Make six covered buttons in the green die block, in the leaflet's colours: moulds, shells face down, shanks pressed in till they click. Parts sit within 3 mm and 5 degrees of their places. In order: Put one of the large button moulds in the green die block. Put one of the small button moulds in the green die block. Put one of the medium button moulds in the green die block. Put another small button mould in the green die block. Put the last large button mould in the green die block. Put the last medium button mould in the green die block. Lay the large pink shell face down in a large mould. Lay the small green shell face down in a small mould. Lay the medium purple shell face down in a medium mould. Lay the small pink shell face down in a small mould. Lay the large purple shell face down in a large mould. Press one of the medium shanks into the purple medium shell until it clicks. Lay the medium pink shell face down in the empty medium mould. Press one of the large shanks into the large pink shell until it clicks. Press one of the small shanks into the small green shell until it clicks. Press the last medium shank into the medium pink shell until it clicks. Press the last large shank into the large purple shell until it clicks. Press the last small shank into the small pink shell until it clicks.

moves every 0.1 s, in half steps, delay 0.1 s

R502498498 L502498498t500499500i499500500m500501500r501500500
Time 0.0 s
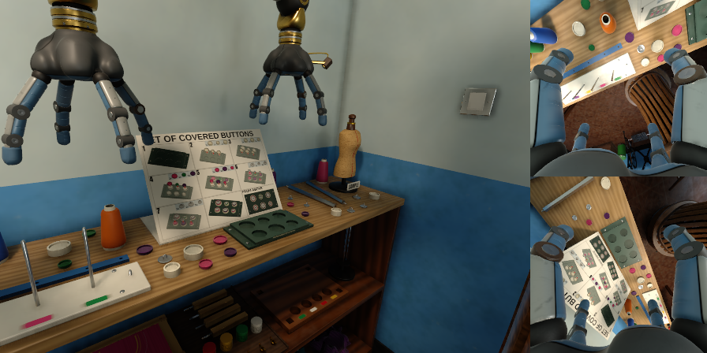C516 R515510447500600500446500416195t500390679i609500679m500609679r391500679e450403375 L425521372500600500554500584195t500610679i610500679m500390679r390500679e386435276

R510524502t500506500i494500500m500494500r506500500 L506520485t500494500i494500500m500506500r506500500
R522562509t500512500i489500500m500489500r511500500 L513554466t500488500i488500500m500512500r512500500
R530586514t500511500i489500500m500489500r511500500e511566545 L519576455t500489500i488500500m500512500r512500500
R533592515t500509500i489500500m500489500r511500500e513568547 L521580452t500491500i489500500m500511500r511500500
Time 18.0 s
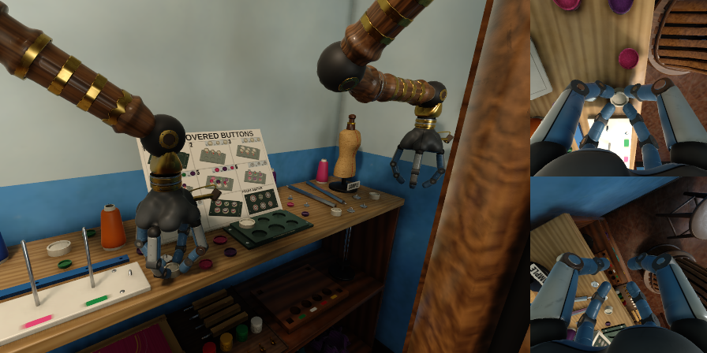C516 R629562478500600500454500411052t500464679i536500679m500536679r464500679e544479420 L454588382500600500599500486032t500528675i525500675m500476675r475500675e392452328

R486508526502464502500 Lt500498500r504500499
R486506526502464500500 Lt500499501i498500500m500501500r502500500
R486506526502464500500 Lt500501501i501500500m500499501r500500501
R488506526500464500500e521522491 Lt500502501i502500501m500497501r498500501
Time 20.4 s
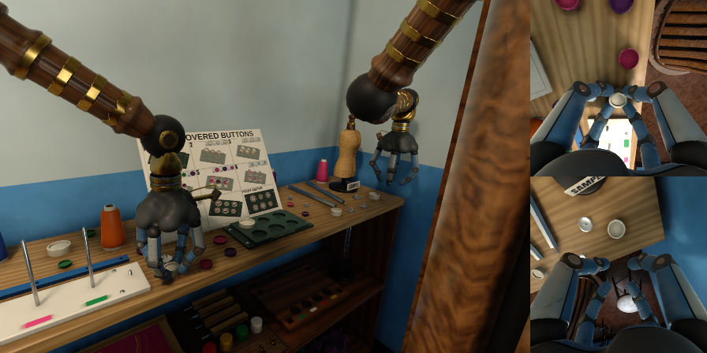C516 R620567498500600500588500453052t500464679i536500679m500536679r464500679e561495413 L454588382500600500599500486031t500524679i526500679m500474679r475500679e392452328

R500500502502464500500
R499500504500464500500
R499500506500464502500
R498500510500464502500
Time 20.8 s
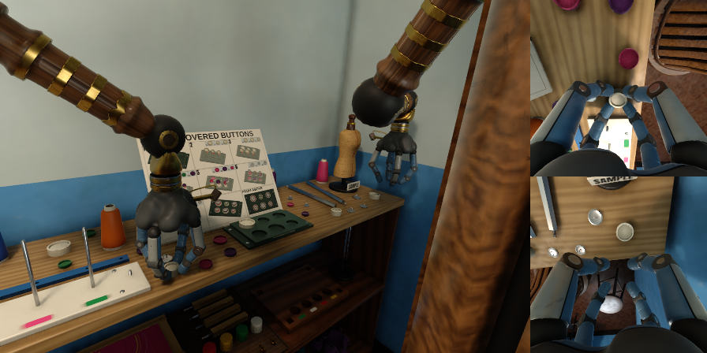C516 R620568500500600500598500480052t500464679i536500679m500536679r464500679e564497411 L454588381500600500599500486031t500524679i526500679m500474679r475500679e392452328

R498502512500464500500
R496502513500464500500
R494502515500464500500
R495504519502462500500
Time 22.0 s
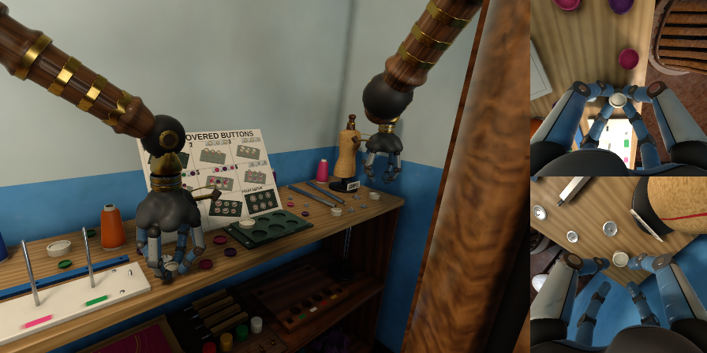C516 R615571515500600499584501555052t500464679i536500679m500536679r464500679e572494420 L454588382500600500599500486031t500524679i526500679m500474679r475500679e392452328

hold
hold
hold
R500514500500486500500
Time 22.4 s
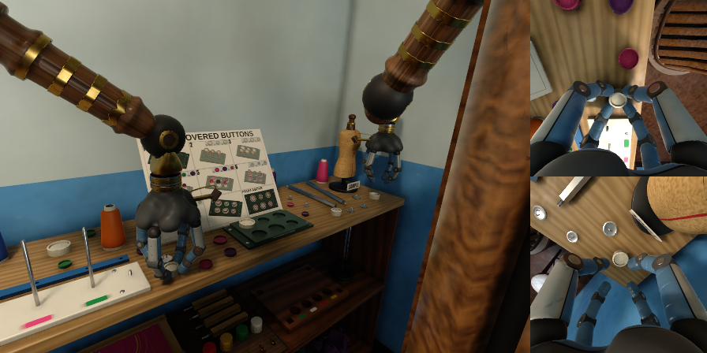C516 R615571515500600500584500555052t500464679i536500679m500536679r464500679e572494419 L454588381500600500599500486031t500524679i526500679m500474679r475500679e392452328

R498528502500474500500
R500530502500472502500
R500530502500470502500
R500530500502470500500
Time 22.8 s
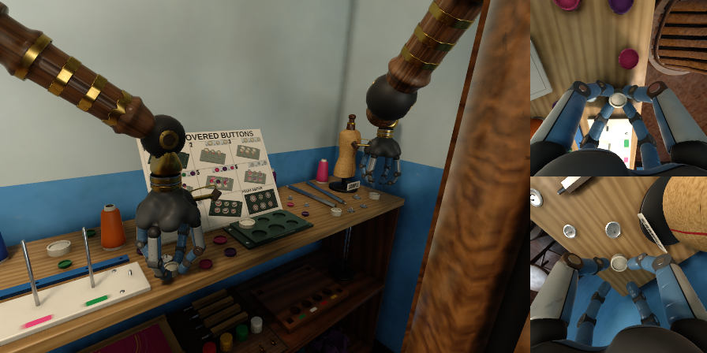C516 R615577516500600500572501569052t500464679i536500679m500536679r464500679e575494420 L454588382500600500599500486031t500524679i526500679m500474679r475500679e392452328

R500530500502472500500
R500532500500484500500
R500534500
R500528498
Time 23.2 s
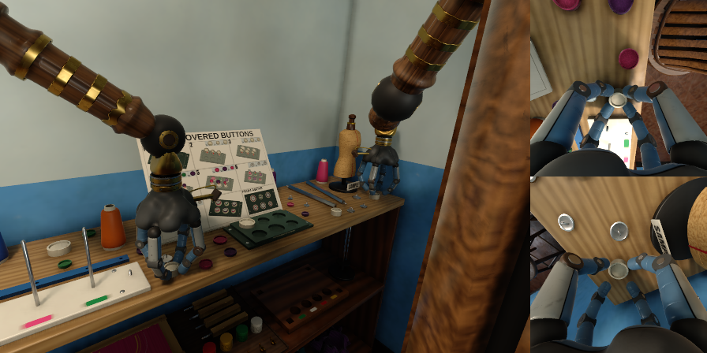C516 R614584516500600499560501580052t500464679i536500679m500536679r464500679e578495420 L454588381500600500599500486031t500524679i526500679m500474679r475500679e392452328

R499518496502500500500
R499506496
R500500498
hold
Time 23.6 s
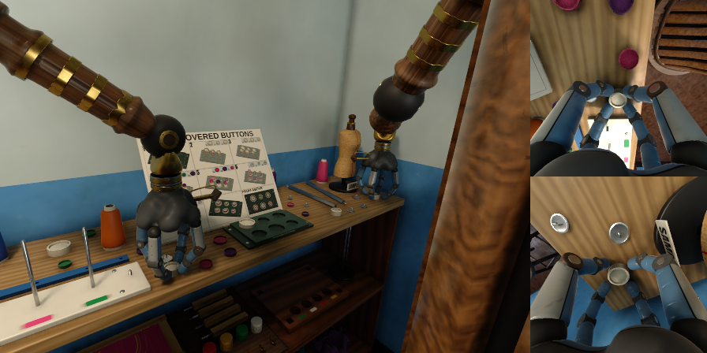C516 R614588516500600500560500580052t500464679i536500679m500536679r464500679e579495420 L454588382500600500599500486031t500524679i526500679m500474679r475500679e392452328

hold
Rt500502500i497500500m500497500r503500500
Rt500505500i495500500m500495500r505500500
hold
Rt500505500i495500500m500495500r505500500
Rt500505500i495500500m500495500r505500500
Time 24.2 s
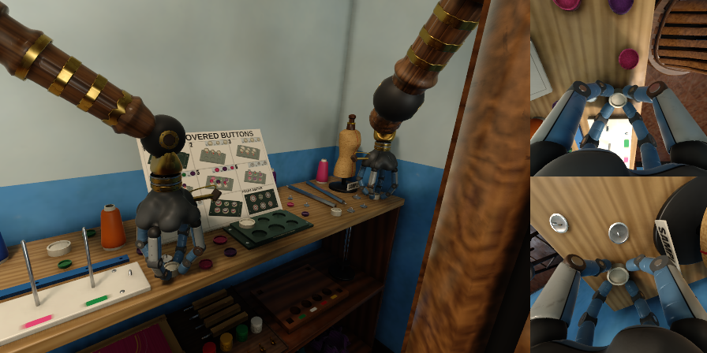C516 R614588516500600500560500580043t500469679i531500679m500531679r469500679e579495420 L454588382500600500599500486031t500524679i526500679m500474679r475500679e392452328

Rt500505500i495500500m500495500r505500500
Rt500501500i495500500m500498500r502500500
Rt500502499i496500498m500495498r504500498
Rt500502498
hold
Rm500496498
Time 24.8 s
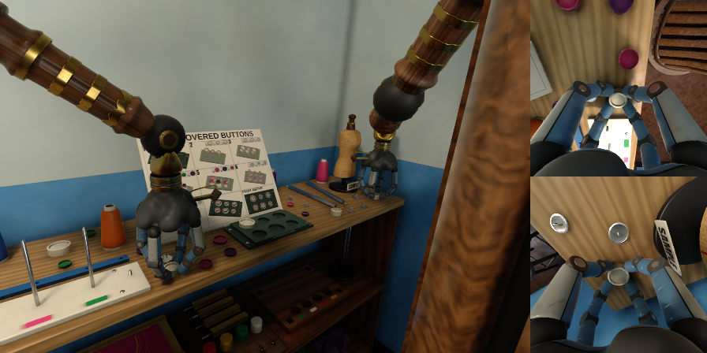C516 R614588516500600500560500580038t500471679i528500679m500529679r471500679e579495420 L454588382500600500599500486031t500524679i526500679m500474679r475500679e392452328

hold
hold
R502486498
R497474494 Lt500498499i496499498m499503499r503501499
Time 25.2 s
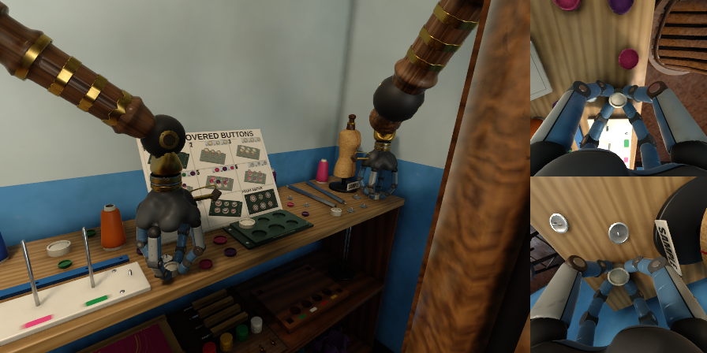C516 R614588516500600500560500580038t500471679i529500679m500528679r471500679e579495420 L454588382500600500599500486031t500524679i526500679m500474679r475500679e392452328

R482468487500496500500
R464466475500494500500
R444462464500490500500e462518461
R430464454500488500500
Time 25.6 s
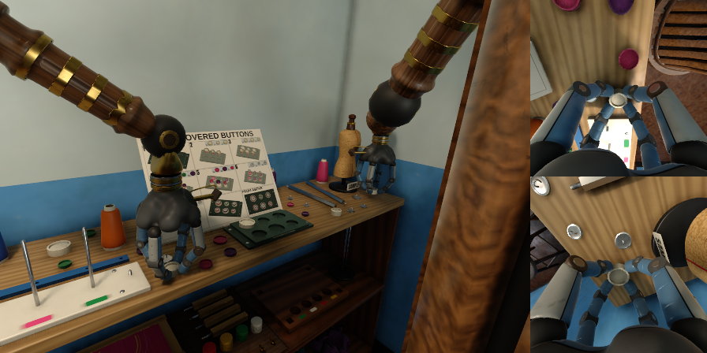C516 R609581513500600501557499582038t500471679i529500679m500528679r471500679e575498415 L454588382500600500599500486031t500524679i525500678m499474679r475501679e392452328

R419474447498488500500
R415486446498486500500
R415494446498486502500
R415500444498488502500
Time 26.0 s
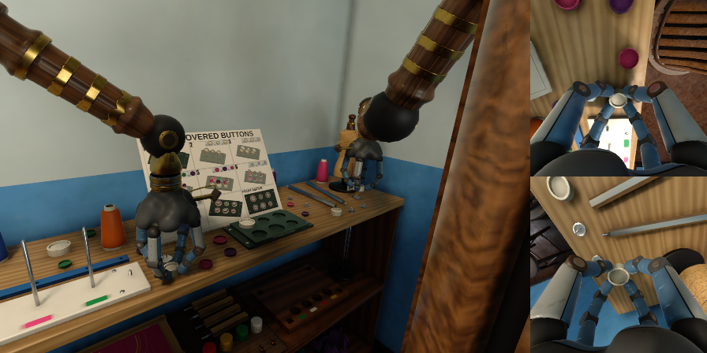C516 R591576502501600501548499587038t500471679i528500679m500528679r471500679e568504401 L454588381500600500599500486031t500524679i525500678m499474679r475501679e392452328

R415502444498488500500 Li497501499m501504498r504500498
R415502444498486500500
R413502444498488502500e493514453
R415504444498488502500e493512456
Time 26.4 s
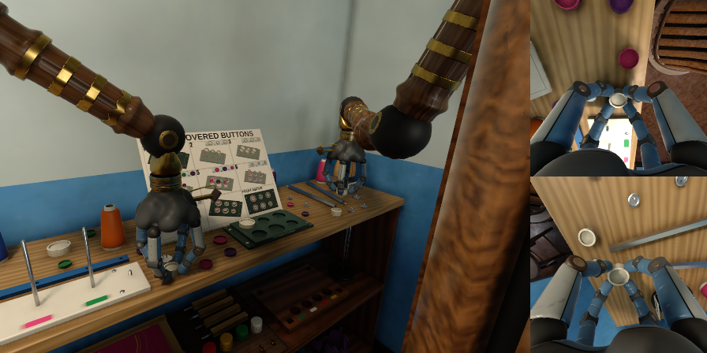C516 R571576490501600501540499592038t500471679i528500679m500528679r471500679e567510386 L454588381500600500599500486031t500525679i526501678m500474679r475501679e392452328

R415504444498488502500
R415502444498488502500
R415502446498488502500
R415502446498490500500
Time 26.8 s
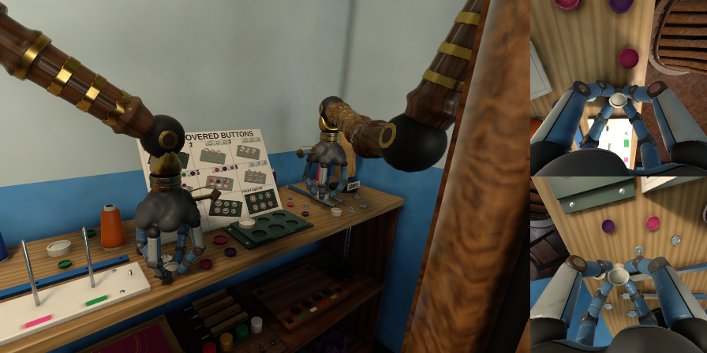C516 R552576478501600501531499595038t500471679i528500679m500528679r471500679e569514375 L453588381500600500599500486031t500525679i526501679m500474678r475501679e392452328

R415500444498490502500
R415500444498488502500
R417500446498488500500
R417500446498488500500
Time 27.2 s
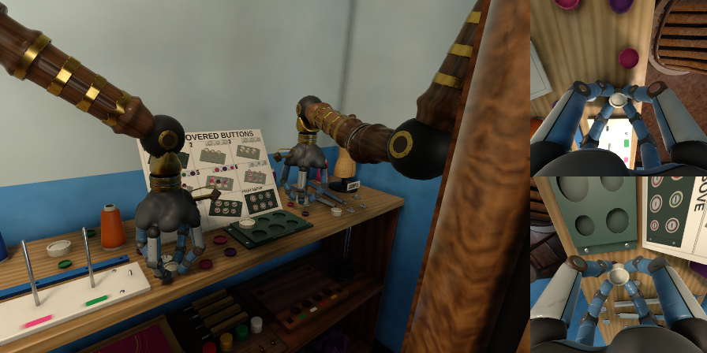C516 R532577466501600501523499597038t500471679i528500679m500528679r471500679e570515369 L453588381500600500599500486031t500525679i526501679m500474678r475501679e392452328

R419500447498490502500e478496487
R430502454498492502500
R459512472498494502500
R491524491
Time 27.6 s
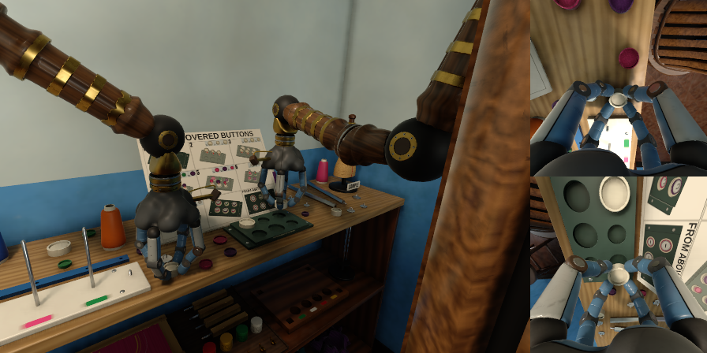C516 R515577456500600500516499599038t500471679i529500679m500528679r471500679e568515365 L453588381500600500599500486031t500525679i526501679m500474678r475501679e392452328

R504524501 Lm499503499
R504514501
R504504499
hold
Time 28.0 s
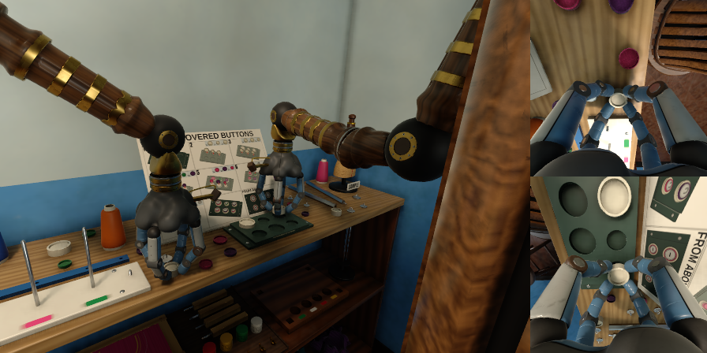C516 R515582456500600500516500599038t500471679i529500679m500528679r471500679e568515365 L453588382500600500599500486031t500525679i526501679m500474679r475501679e392452328

hold
hold
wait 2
R504500501
hold
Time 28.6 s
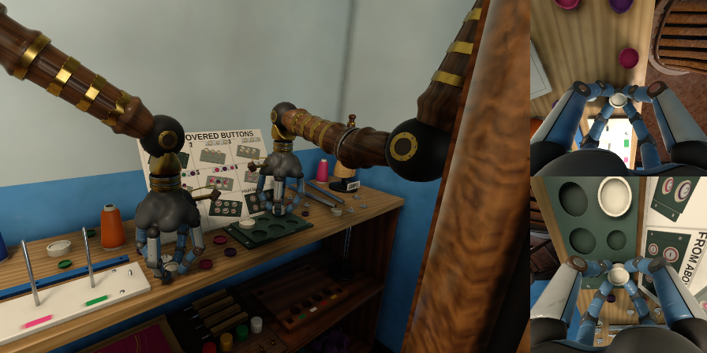C516 R515582456500600500515500599038t500471679i529500679m500528679r471500679e568515365 L453588381500600500599500486031t500525679i526501679m499474679r475501679e392452328

hold
hold
R504504497
R504510497i496499498m500497498r504499498
R502510498
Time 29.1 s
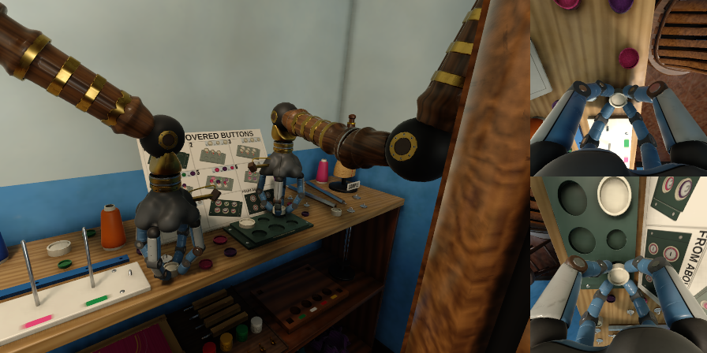C516 R515582456500600500516500599038t500471679i529500679m500528679r471500679e568515365 L453588381500600500599500486031t500525679i526501679m499474679r475501679e392452328

R502506498
R502506498
R504506497
hold
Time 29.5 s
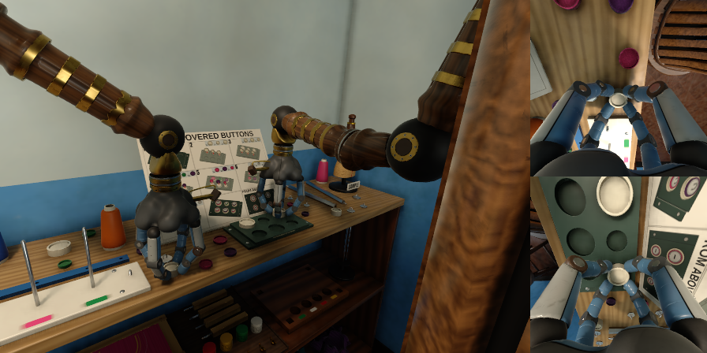C516 R515584456500600500515500599038t500471679i528499679m500528678r471499679e568515365 L453588381500600500599500486031t500525679i526501679m499474679r475501679e392452328

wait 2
R502498500t500501500i498500500m500498500r502500500
R502496500t500501500i499500500m500499500r501500500 Lt500497499m501503499r503499499
Rt500499500i501500500m500501500r499500500
R502494500t500498499i502500499m500502499r498500499
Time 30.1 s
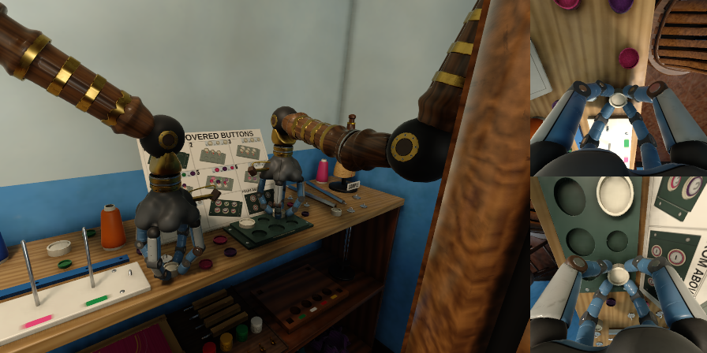C516 R515585456500600500516500599039t500471679i529499679m500529679r471499679e568515365 L453588381500600500599500486031t500525679i526501679m500474679r475500679e392452328

R502484500t500497499i503500499m500503499r497500499
R508474501
R538468508500508500500i502500500r498500500
R572464520500518500500t500499501i502500501m500502501
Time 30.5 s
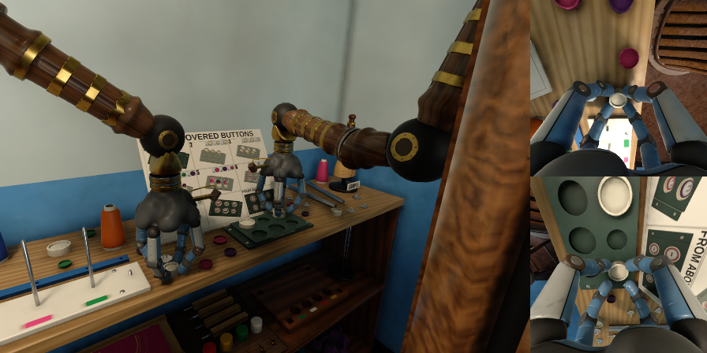C516 R516581456500600500515500599044t500468678i531499678m500531678r469499678e569516365 L453588381500600500599500486031t500524679i526501679m500474679r475500679e392452328

R591472527500522500500
R598482530500522500500r499501501
R596488530500522500500i500501500 Lm499503498r504501498
R597490528500522498500
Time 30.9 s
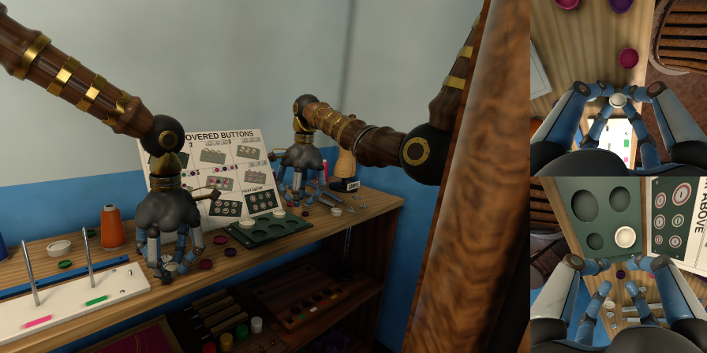C516 R533575461499600501530500595046t500467679i533499679m500533679r468500678e575517366 L453588381500600500599500486031t500524679i526501679m500474679r475500679e392452328

R595488528500522500500e501500508
R595486528500524500500e496498511
R589484527500522498500
R581486524500518498500
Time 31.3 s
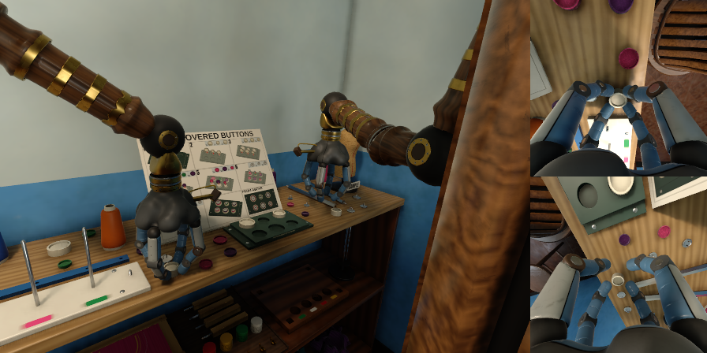C516 R554573468499600500546500589046t500467679i533500679m500533679r467500679e578517367 L453588381500600500599500486031t500524679i526501679m500474678r475500679e392452328

R548492513500510500500
hold
hold
hold
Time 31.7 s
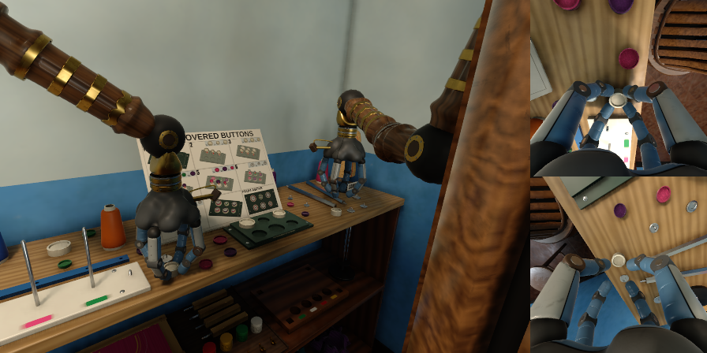C516 R565571471499600500554501584046t500467679i533500679m500533679r467500679e578517369 L454588381500600500599500486031t500524679i526501679m500474678r475500679e392452328

hold
hold
R502546500 Li496499498m500503499r503500499
R502588500
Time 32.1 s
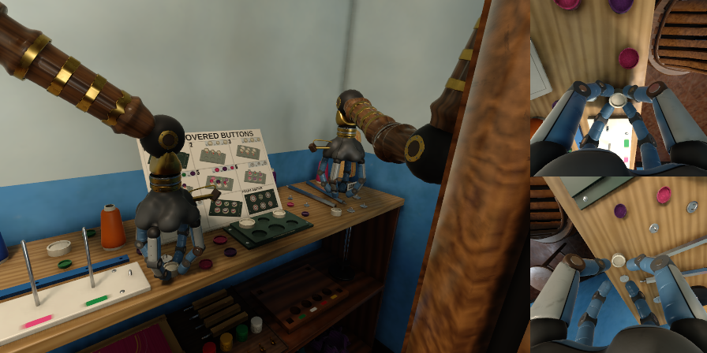C516 R565571471500600500554500584046t500467679i533500679m500533679r467500679e578517369 L453588381500600500599500486031t500524679i526501679m500474678r475500679e392452328

R504576499
R502544498
R502524498
R502514498502500500500
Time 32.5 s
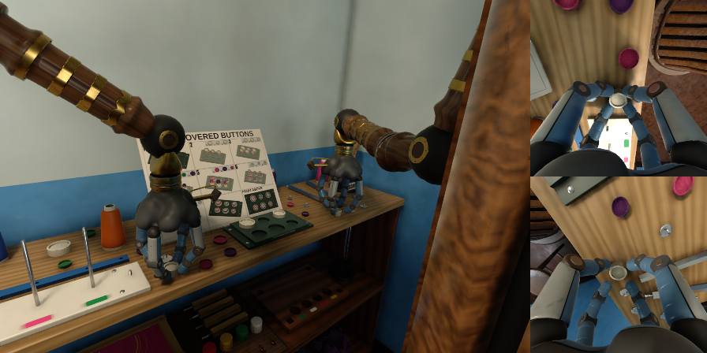C516 R565586471500600499554501584046t500467679i533500679m500533679r467500679e580517368 L454588382500600500599500486031t500524679i525500678m500473679r475500679e392452328

R502506498
hold
hold
Rt500503500i497500500m500497500r504500500
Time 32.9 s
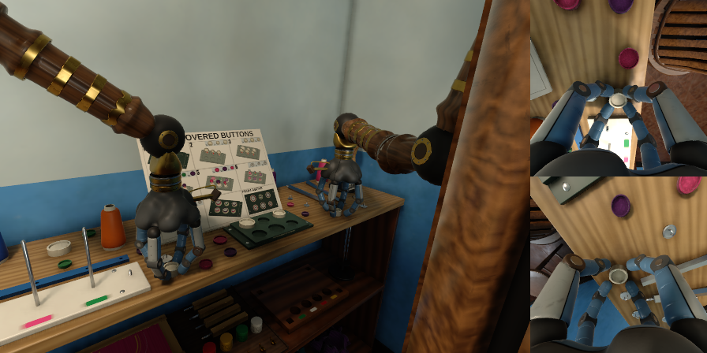C516 R565588471500600500554500584046t500467679i533500679m500533679r467500679e581518368 L453588381500600500599500486031t500524679i525500678m500473679r475500679e392452328

Rt500505500i495500500m500495500r506500500
Rt500505500i495500500
Rt500505500i495500500m500495500r506500500
Rt500505500i494500500m500495500r506500500
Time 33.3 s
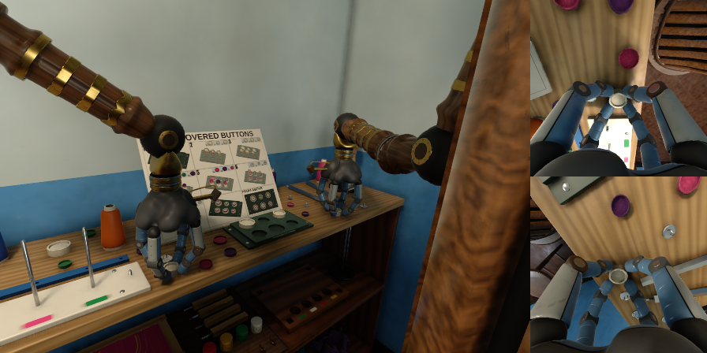C516 R565588471500600500554500584037t500472679i529500679m500529679r472500679e581518368 L453588381500600500599500486031t500524679i525500678m500473679r475500679e392452328

Rt500505500i495500500m500495500r506500500
Ri499500500m500495500r504500500
Rt500503498i495500497m500496498r505500497
Rr506500496 Li497501499r504500498
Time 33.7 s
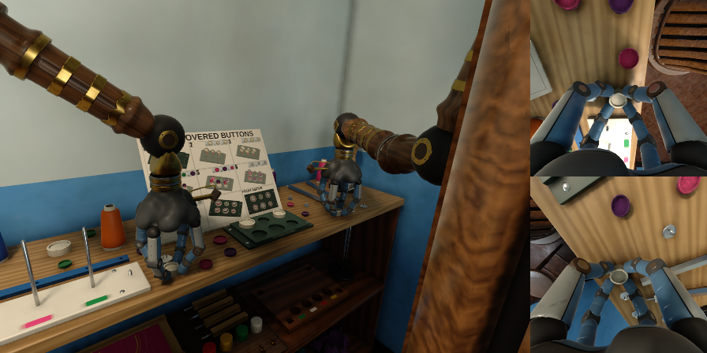C516 R565588471500600500554500584031t500475680i526500680m500526680r475500681e581518368 L453588381500600500599500486031t500524679i525500678m500473679r475500679e392452328

hold
Rr505500498
hold
hold
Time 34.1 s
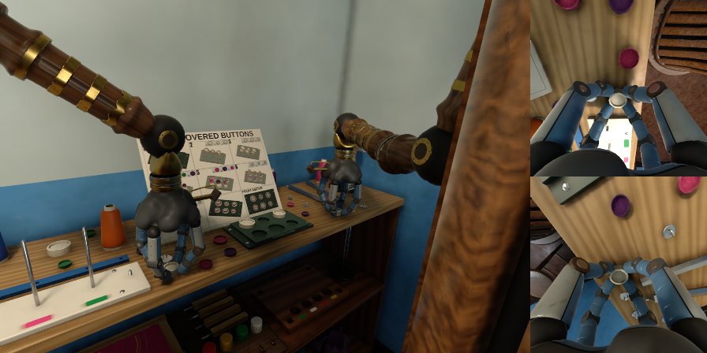C516 R565588471500600500554500584031t500475679i526500679m500526679r475500679e581518368 L453588381500600500599500486031t500524679i526500679m500473679r475500679e392452328

hold
R502488498
R501476496
R506468487
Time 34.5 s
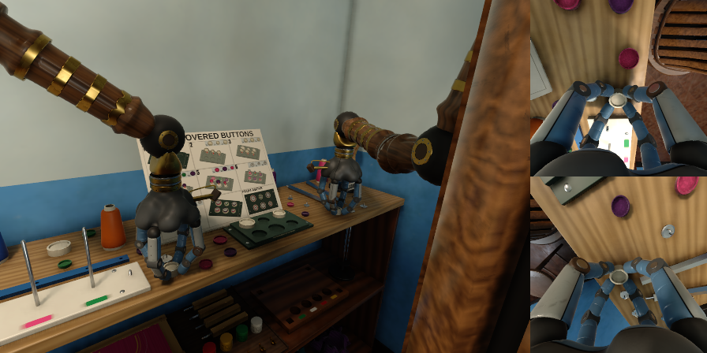C516 R565586471500600500554500584031t500475679i526500679m500526679r475501680e581518368 L453588381500600500599500486031t500524679i526500679m500473679r475500679e392452328

R511462476
R517454463
R519446455
R521444450
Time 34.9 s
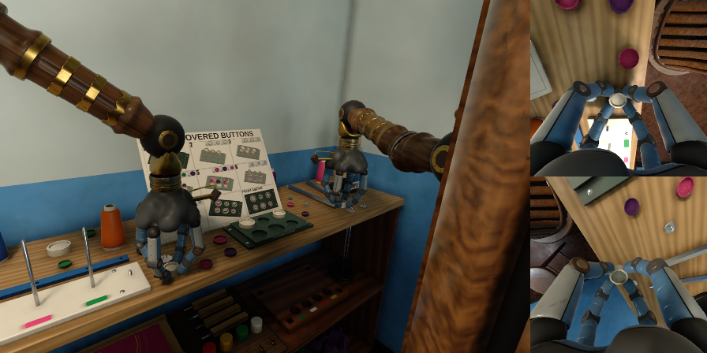C516 R567577465500600501554499584031t500475679i526500679m500526679r475501680e588519364 L453588381500600500599500486031t500524679i526500679m500473679r475500679e392452328

R519450455
R512472472
R507492491
hold
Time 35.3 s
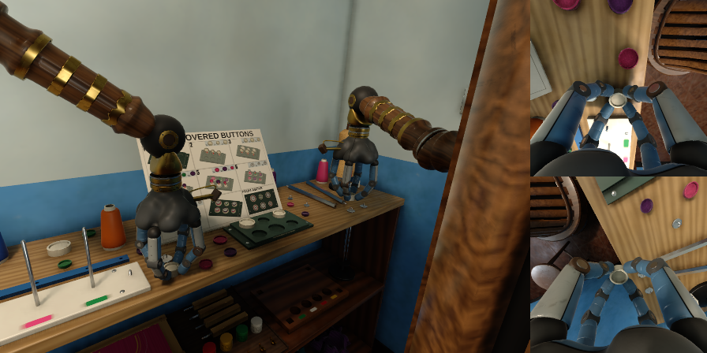C516 R570568458500600501554499584031t500475679i526500679m500526679r475501680e600519359 L454588381500600500599500486031t500524679i526500679m500473679r475500679e392452328

hold
R502498498 L502486498
L504474499
L514468514
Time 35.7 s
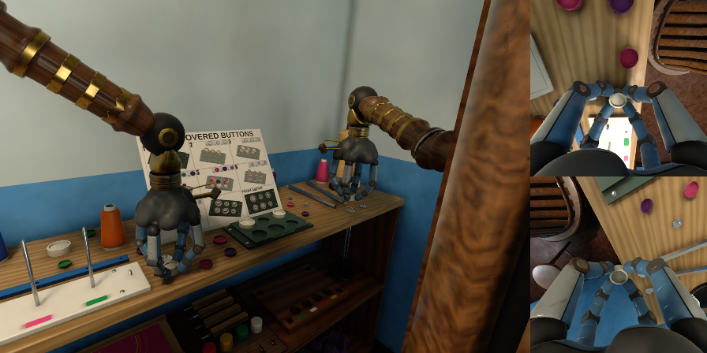C516 R570568458500600500554500584031t500475679i526500679m500526679r475501680e600519360 L453586382500600500599500486031t500524679i526500679m500473679r475500679e392451328

L525464531i496500498
L540464551
Ri496500499m499496498r505499497 L554468565
L560478574
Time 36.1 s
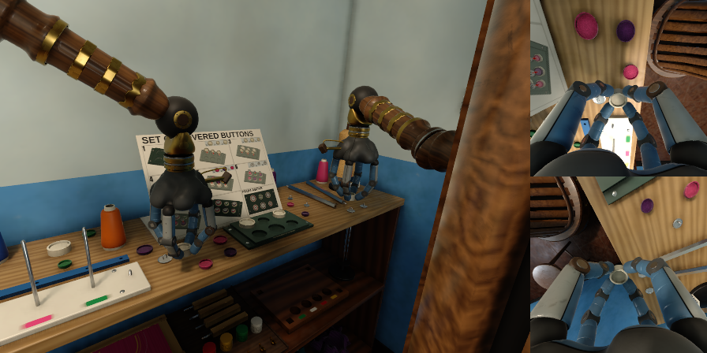C516 R570568458500600500554500584031t500475679i526500679m500526679r475501680e600519360 L460579390500600500599500486031t500524679i526500678m500473679r475500679e393448334

L562488578e545520572
L564494577e551524569
L562496578e555520569
L562500578e559518568
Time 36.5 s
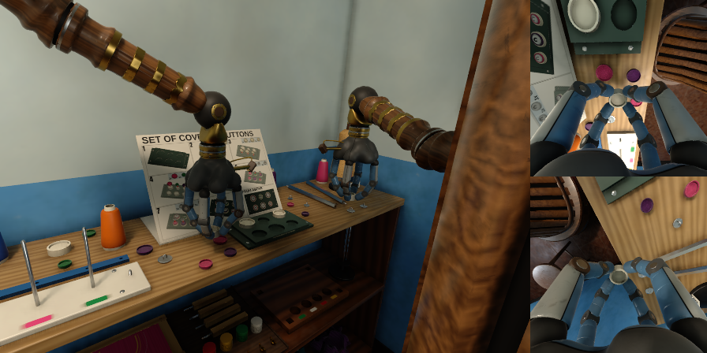C516 R571568458500600500554500584031t500475679i526500679m500525679r475500679e600520360 L474576408500600500599500486031t500524679i526500678m500473679r475500679e403452350

L560500578e563518567
L560498578e564516563
L562498578e568514561
L562498578e572512560
